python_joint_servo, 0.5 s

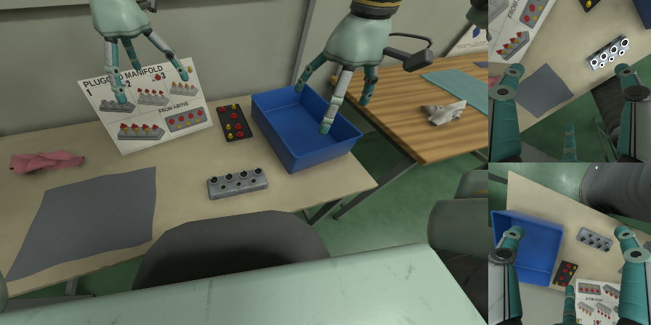R joints 112 48 -75 115 -119 144 107, 388 -233 371, 0 0 -100, 0 100 0, 142, tips 0 -82 147, 71 41 147, -71 41 147. L joints 121 28 -99 81 -107 124 -79, 521 156 384, 0 0 -100, 0 -100 0, 142, tips 0 82 147, 71 -41 147, -71 -41 147. Torso joints 389. Base. Head -8 54. Camera 101 -9 594, 58 -8 -81, -14 -99 0
right.servo_j([1.948, 0.846, -1.310, 2.004, -2.083, 2.511, 1.860])
right.gripper.move(0.142)
right.move_thumb(0.000, -0.082, 0.147)
right.move_index(0.071, 0.041, 0.147)
right.move_middle(-0.071, 0.041, 0.147)
left.servo_j([2.110, 0.480, -1.723, 1.419, -1.872, 2.164, -1.384])
left.gripper.move(0.142)
left.move_thumb(0.000, 0.082, 0.147)
left.move_index(0.071, -0.041, 0.147)
left.move_middle(-0.071, -0.041, 0.147)
torso.move(0.389)
base.move(0.000, 0.000, 0.000)
head.move(-0.143, 0.942)

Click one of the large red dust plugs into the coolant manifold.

left.servo_j([2.111, 0.481, -1.722, 1.420, -1.871, 2.165, -1.384])
base.move(-0.020, -0.041, 0.153)
